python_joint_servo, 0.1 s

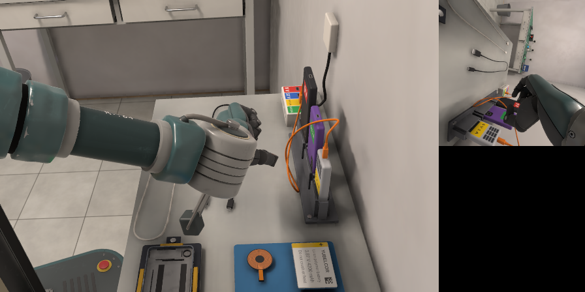R joints 19 84 -50 87 -17 49 4, 474 -378 133, 78 23 -59, -29 96 -2, 9, tips 18 30 106, 18 64 108, 7 43 74, -10 40 66, -21 39 60. Torso joints 837. Base. Camera 253 -897 597, 22 75 -63, 94 -33 -6
arm.servo_j([0.327, 1.465, -0.876, 1.513, -0.305, 0.864, 0.073])
arm.gripper.move(0.009)
arm.move_thumb(0.018, 0.030, 0.106)
arm.move_index(0.018, 0.064, 0.108)
arm.move_middle(0.007, 0.043, 0.074)
arm.move_ring(-0.010, 0.040, 0.066)
arm.move_little(-0.021, 0.039, 0.060)
torso.move(0.837)
base.move(0.000, 0.000, 0.000)

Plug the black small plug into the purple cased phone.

arm.servo_j([0.468, 1.388, -0.905, 1.444, -0.638, 1.074, 0.315])
arm.move_thumb(0.018, 0.029, 0.107)
arm.move_index(0.017, 0.064, 0.108)
arm.move_little(-0.021, 0.039, 0.059)
